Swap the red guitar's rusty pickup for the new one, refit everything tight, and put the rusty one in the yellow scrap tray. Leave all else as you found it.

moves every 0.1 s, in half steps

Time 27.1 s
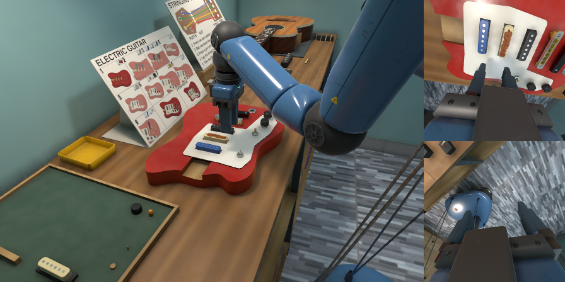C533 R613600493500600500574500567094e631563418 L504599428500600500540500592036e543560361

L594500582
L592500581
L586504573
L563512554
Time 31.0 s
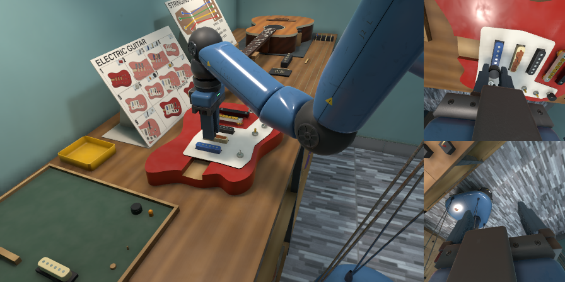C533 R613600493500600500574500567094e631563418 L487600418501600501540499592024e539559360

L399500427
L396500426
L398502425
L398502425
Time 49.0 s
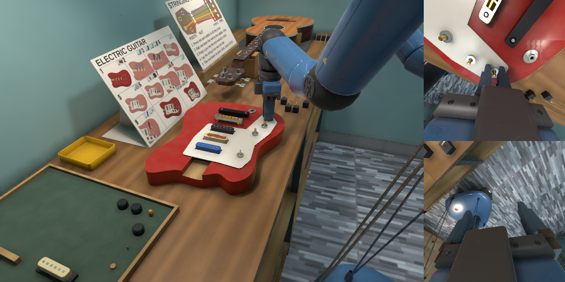C533 R613600493500600500574500567094e631563418 L533613461500600500489500599016e548551383

L498500501500392500500
L498500501500390500500
L498500501500390500500
L498500501500392500500
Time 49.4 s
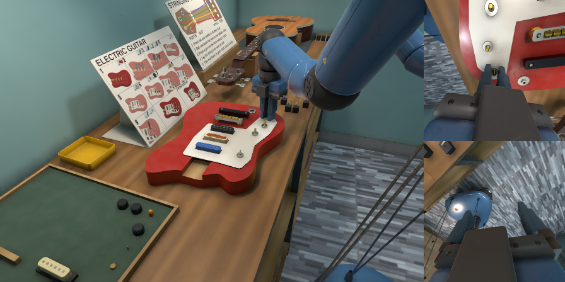C533 R613600493500600500574500567094e631563418 L533613461500600500425500567016e548551383

L500500500500392500500
L500500500500398500515
L499500498500436500511
hold
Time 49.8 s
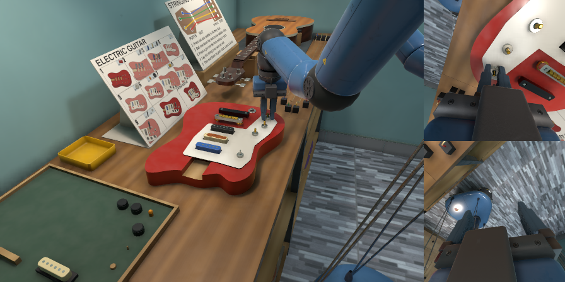C533 R613600493500600500574500567094e631563418 L533613461500600500400500503017e548552383

hold
hold
L500498500
L500498500500508500500
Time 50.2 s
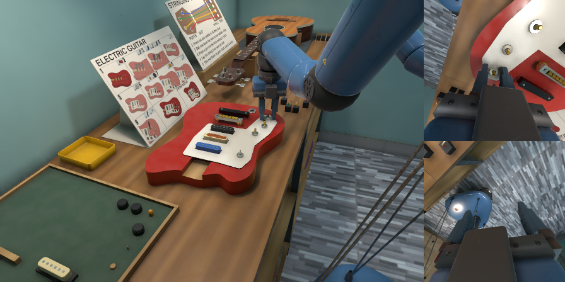C533 R613600493500600500574500567094e631563418 L533613461500600500400500504027e548552383

L500500500500546500500
L500500500500588500500
L500500500501606502500
L500500500501608502500
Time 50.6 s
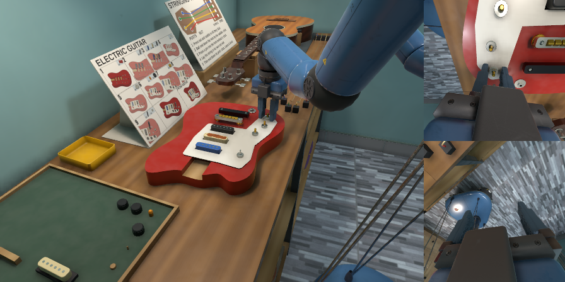C533 R613600493500600500574500567094e631563418 L533613461500600500423500564027e548552383

L502500499500608500500
L500498500500608500500
L500498500500608500500
L500500500500610500500
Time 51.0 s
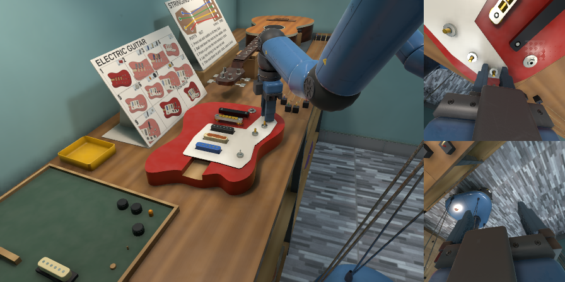C533 R613600493500600500574500567094e631563418 L533613461500600500496500600027e548552383

L500500500500610500500
L500500500500608500500
L500500500500608500500
L500498500500608500500
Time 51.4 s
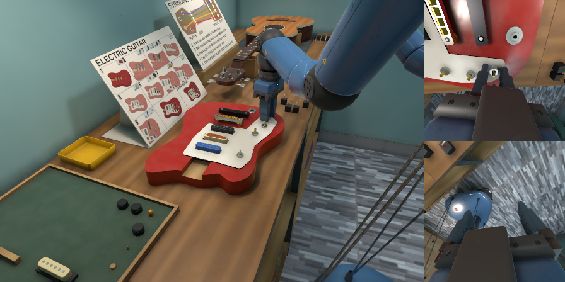C533 R613600493500600500574500567094e631563418 L533613461500600500564500577027e548551383

L500498500500610500500
L500500500500610500500
L500500500500608500500
L500498500501608502500
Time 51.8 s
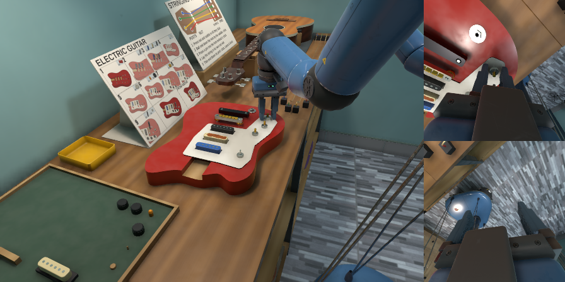C533 R613600493500600500574500567094e631563418 L533613461500600500600500494027e548551383

L500498500501608502500
L502500499500610500500
L501500497500610500500
L499500498500608500500
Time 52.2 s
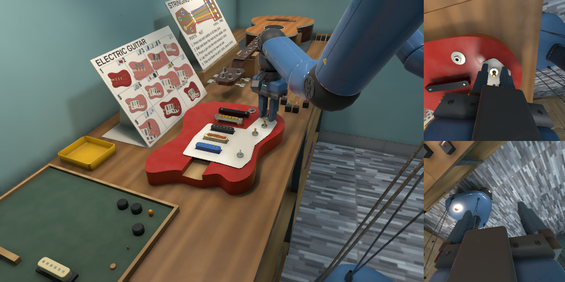C533 R613600493500600500574500567094e631563418 L533613461500600500562500422027e548552383

L500500500500608500500
L500500500500608500500
L500500500500608500500
L500500500500610500500
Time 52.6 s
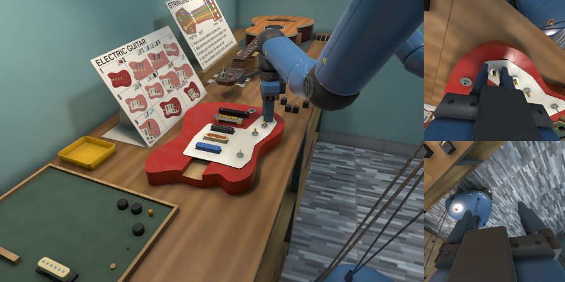C533 R613600493500600500574500567094e631563418 L533613461500600500484500401027e548551383

L500498500500610500500
L500498500500608500500
L500498500502608499500
L500500500502602499500
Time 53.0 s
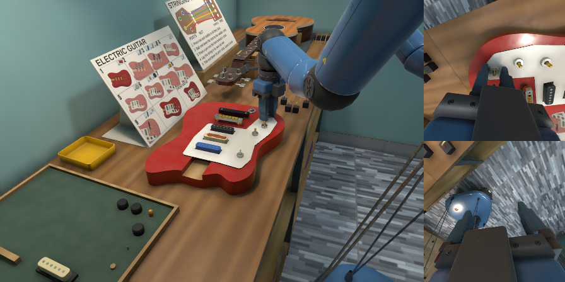C533 R613600493500600500574500567094e631563418 L533613461500600500422500437027e548551383

L500500500500562500500
L500500500500520500500
hold
L500500500500500500473
hold
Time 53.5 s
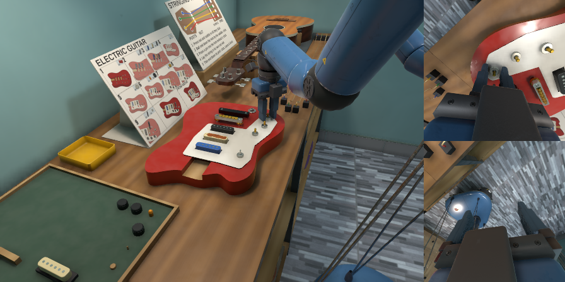C533 R613600493500600500574500567094e631563418 L533613461500600500408500462027e548551383

hold
hold
hold
hold
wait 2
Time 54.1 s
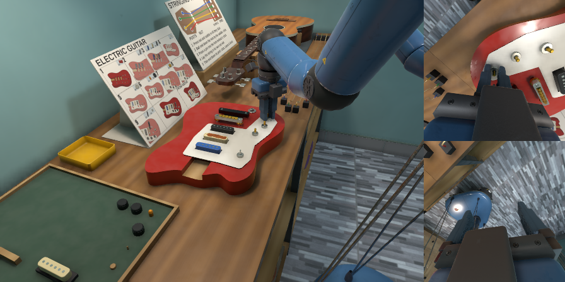C533 R613600493500600500574500567094e631563418 L533613461500600500408500461017e548551383

L502498499500454500500
L502498499500406500500
L502498499500392500500
L502498499500392500500
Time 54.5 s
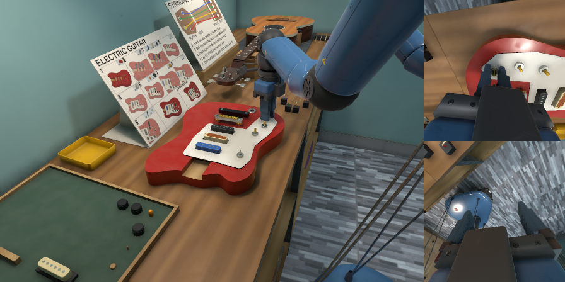C533 R613600493500600500574500567094e631563418 L533613461500600500442500418017e548551383

L502498499500392500500
L502498499500392500500
L502498499500392500500
L503498501500390500500
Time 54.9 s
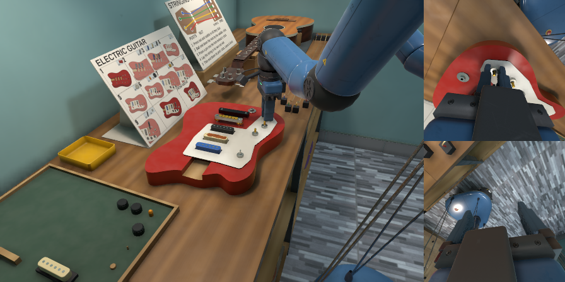C533 R613600493500600500574500567094e631563418 L533613461500600500521500402017e548552382

L503498501500390500500
L501498502499392498500
L501498502499392498500
L501498502500392500500
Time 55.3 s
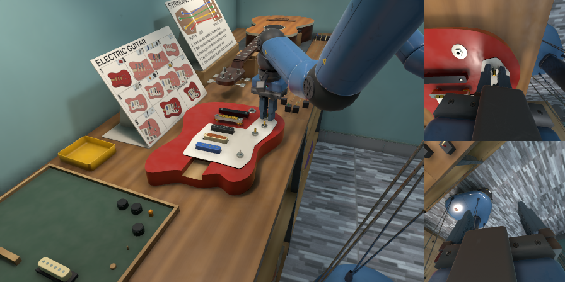C533 R613599493500600500574500567094e631563418 L533613461500600500587500451017e548551383

L501498502500390500500
L501498502500390500500
L501498502500392500500
L499498503501392502500
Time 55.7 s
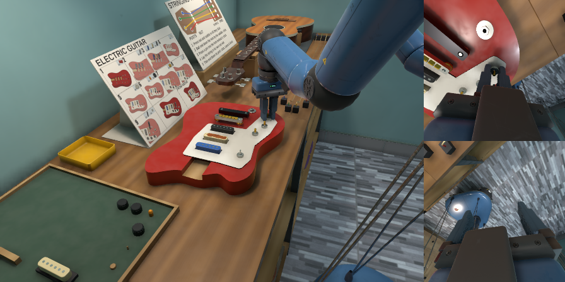C533 R613600493500600500574500567094e631563418 L533613461500600499595500531017e548551383

L499498503501390502500
L499498503502390499500
L499498503502392499500
L499498503500392500500
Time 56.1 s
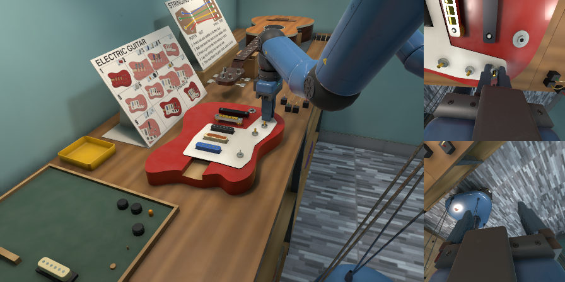C533 R613600493500600500574500567094e631563418 L533613461500600500550500587017e548552383

L498498501501390502500
L498498501501390502500
L498498501500390500500
L498498501500392500500
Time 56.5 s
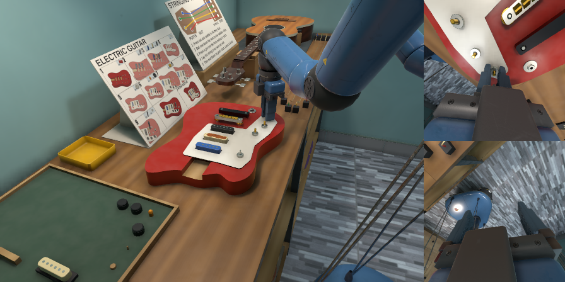C533 R613600493500600500574500567094e631563418 L533613461500600500459500591017e548552383

L498498501500392500500
L498498501500390500500
L500498500500390500500
L499498498500400500515
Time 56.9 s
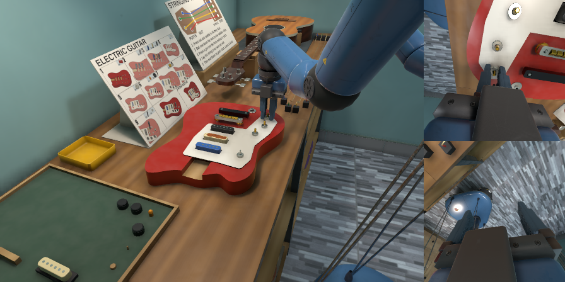C533 R613600493500600500574500567094e631563418 L533613461500600500405500530017e548552383

L499498498500438500510
hold
hold
L500500500500500500500
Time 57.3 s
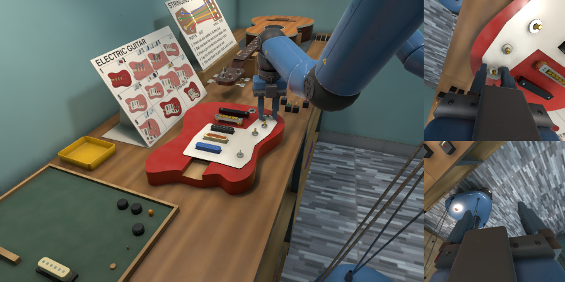C533 R613600493500600500574500567094e631563418 L533612461500600500400500503032e548552383

hold
L500500500500508500500
L502500499500546500500
L502500499500588500500
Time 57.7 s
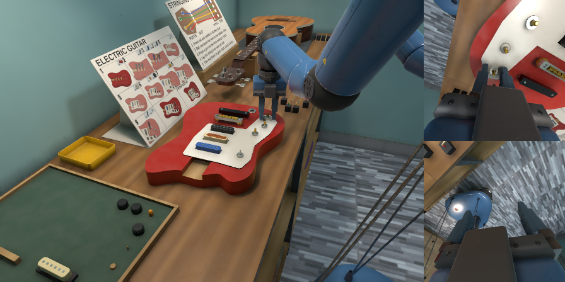C533 R613600493500600500574500567094e631563418 L533612461500600500401500510027e548552383

L500500500500606500500
L500500500500608500500
L500500500500610500500
L500498500500610500500
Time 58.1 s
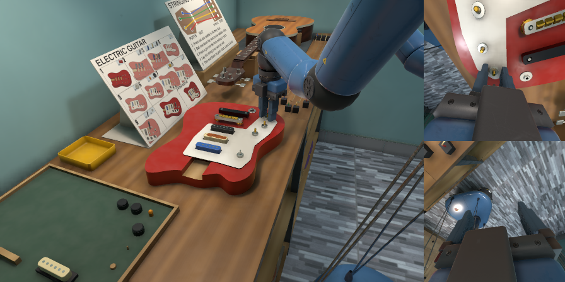C533 R613600493500600500574500567094e631563418 L533613461500600500447500585027e548551383

L500498500500608500500
L500500500500608500500
L499500498500608500500
L500498500500608500500
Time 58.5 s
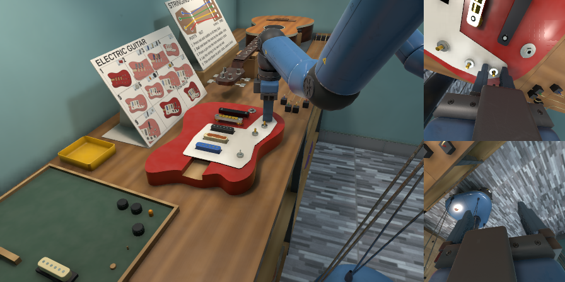C533 R613600493500600500574500567094e631563418 L533613461500600500517500599027e548551383

L500498500500610500500
L500500500500610500500
L500500500500608500500
L500500500500608500500
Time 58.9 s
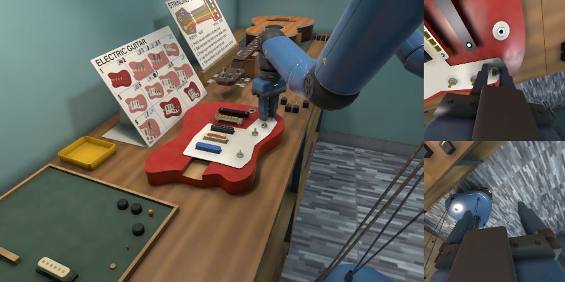C533 R613600493500600500574500567094e631563418 L533612461500600500584500554027e548551383

L500498500502610499500
L500500500502610499500
L499500498500608500500
L501500497500608500500
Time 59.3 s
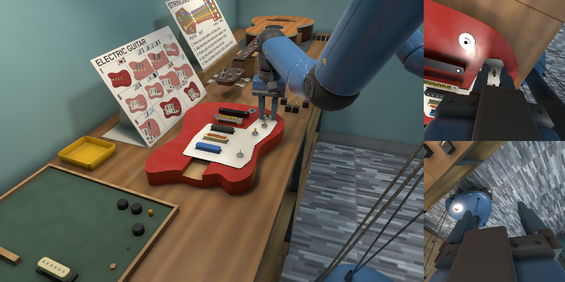C533 R613600493500600500574500567094e631563418 L533612461500600500593500463027e548551383

L500500500501608502500
L500500500501610502500
L502498499500610500500
L500498500500608500500
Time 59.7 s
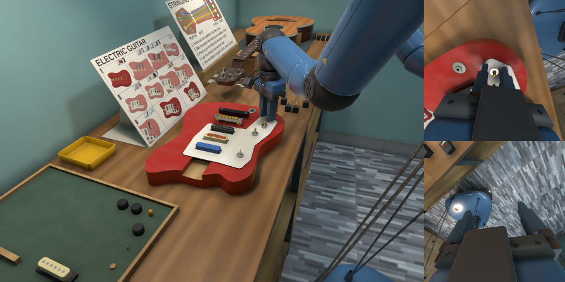C533 R613600493500600500574500567094e631563418 L533612461500600500535500406027e548552383

L500500500500608500500
L500500500500608500500
L500500500500608500500
L500500500500610500500
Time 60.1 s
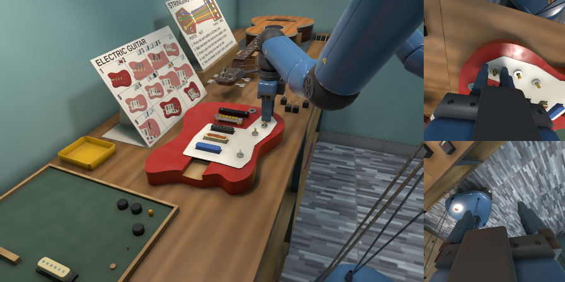C533 R613600493500600500574500567094e631563418 L533612461500600500455500411027e548551383

L500498500500610500500
L500498500502602499500
L500498500502562499500
L499500498500520500500
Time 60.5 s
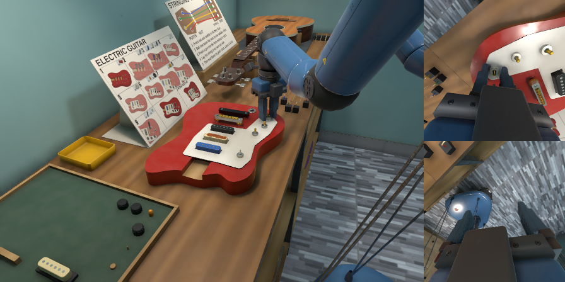C533 R613600493500600500574500567094e631563418 L533612461500600500408500460027e548551383

hold
L500500500500500500473
hold
hold
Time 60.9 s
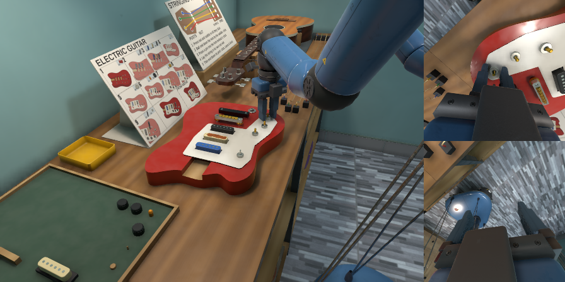C533 R613600493500600500574500567094e631563418 L533612461500600500408500462027e548551383

hold
hold
hold
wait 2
L500500500500454500500
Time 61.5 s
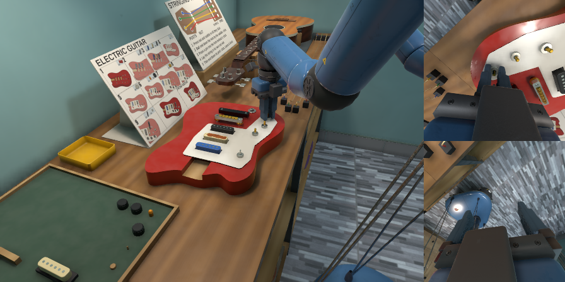C533 R613600493500600500574500567094e631563418 L533612461500600500408500461016e548551383

L500500500500406500500
L500500500500392500500
L500500500500392500500
L500500500500392500500
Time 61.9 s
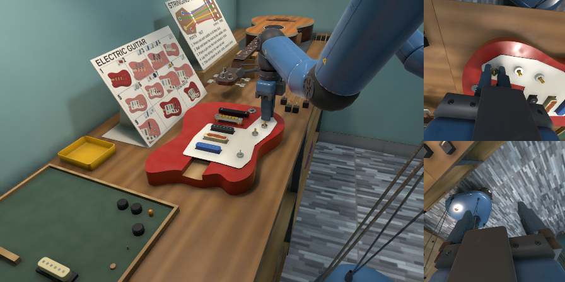C533 R613600493500600500574500567094e631563418 L533612461500600500460500408016e548552383

L500500500500392500500
L500500500500390500500
L500500500500390500500
L501500502500392500500
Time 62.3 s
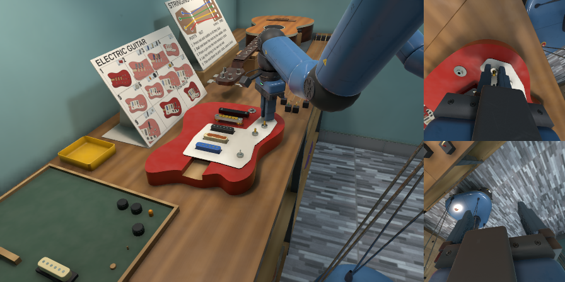C533 R613600493500600500574500567094e631563418 L533612461500600500542500409016e548552382

L501500502500392500500
L501500502500390500500
L500500500499390498500
L500500500499392498500
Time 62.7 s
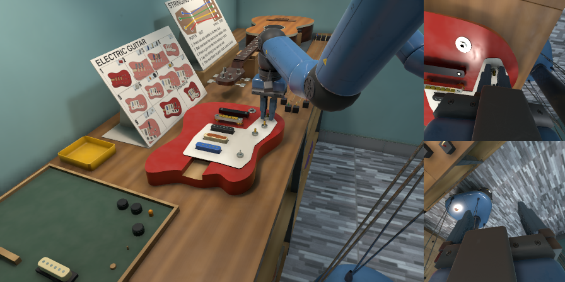C533 R613599493500600500574500567094e631563418 L533612461500600500592500460016e548552383

L500500500500392500500
L501498502500390500500
L501498502500390500500
L501500502500392500500
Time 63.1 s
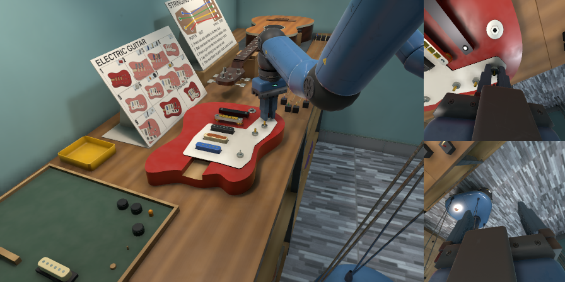C533 R613600493500600500574500567094e631563418 L533612461500600500591500542016e548551383

L500500500500392500500
L500500500500392500500
L500500500500390500500
L500498500500390500500
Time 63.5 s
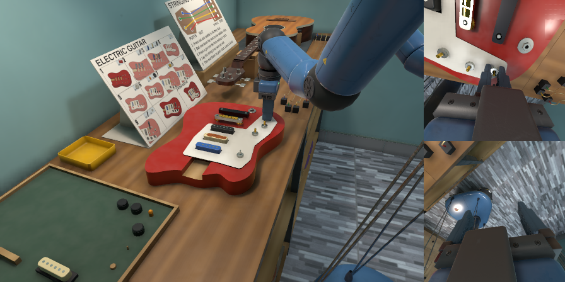C533 R613600493500600500574500567094e631563418 L533612461500600500520500598016e548551383

L500498500500392500500
L500498500500392500500
L500498500500390500500
L500498500500390500500
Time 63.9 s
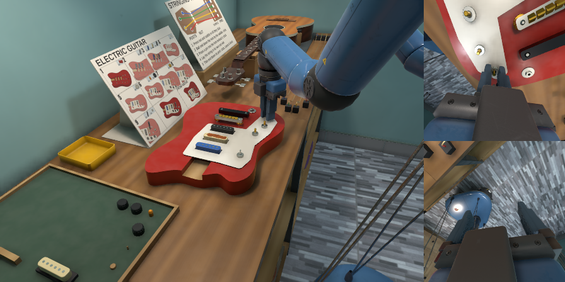C533 R613600493500600500574500567094e631563418 L533612461500600500441500581016e548552383

L500500500500392500500
L500500500500392500500
L500498500500398500515
L500500500500438500511
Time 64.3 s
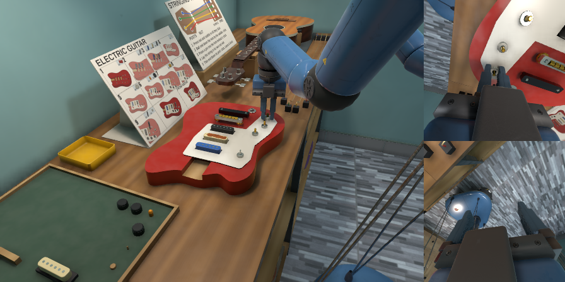C533 R613600493500600500574500567094e631563418 L533612461500600500401500512016e548552383

L500500500500478500500
hold
hold
hold
